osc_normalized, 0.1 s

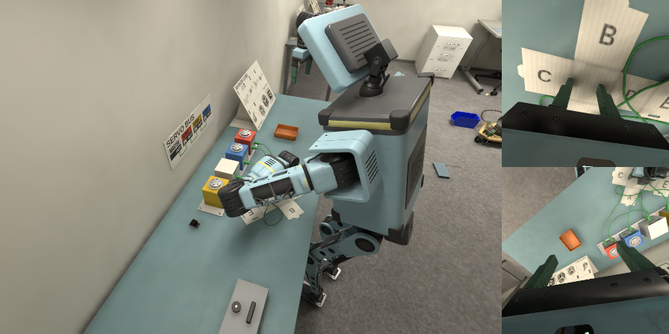R 406 -150 438, 0 0 -100, 0 100 0, 110. L 264 142 14, 0 1 -100, 35 94 1, 44. Base. Camera -89 833 914, 45 -57 -69, -79 -62 0

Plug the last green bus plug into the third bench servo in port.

[0.000, 0.000, 0.000, 0.000, 0.000, 0.000, -1.00, -0.003, -0.009, -0.006, 0.000, 0.000, 0.000, 0.20, 0.000, 0.000, 0.000]
